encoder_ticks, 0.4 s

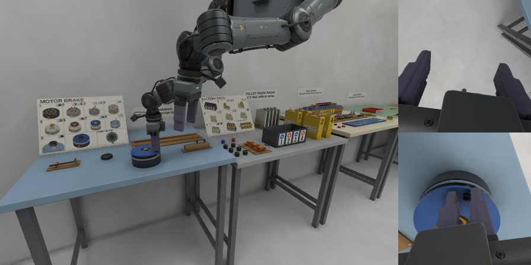R joints 26 -15 20 53 57 -64 161, 507 -255 922, -1 -1 -100, 73 68 -1, 17. L joints 52 -6 -26 38 -76 -66 27, 587 5 1095, 3 -12 -99, -94 -34 1, 82. Torso joints 702. Base. Camera 984 382 1238, -74 -60 -31, -63 78 0
2349,1881,2275,2653,2697,1323,3876,17,2642,1980,1747,2483,1184,1293,2361,82,702,0,0,2048

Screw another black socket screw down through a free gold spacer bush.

2229,1931,2139,2834,2781,1179,3608,32,2642,1980,1748,2483,1183,1292,2362,82,702,0,0,2048
